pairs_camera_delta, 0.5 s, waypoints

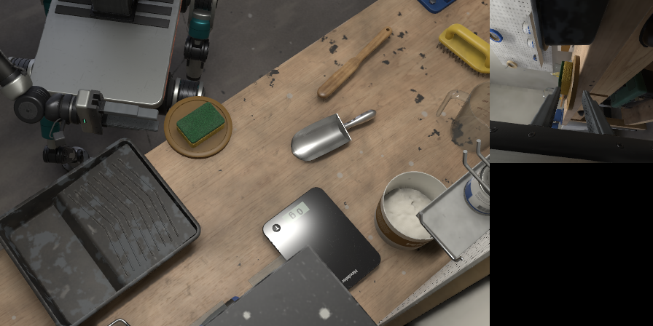R -210 -97 1508, 99 13 4, -9 40 91, 44. Camera 1367, 7 -40 -92

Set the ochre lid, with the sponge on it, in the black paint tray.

position x=+33 y=+6 z=+5 rotation rx=+0.5 ry=+1.2 rz=+0.0
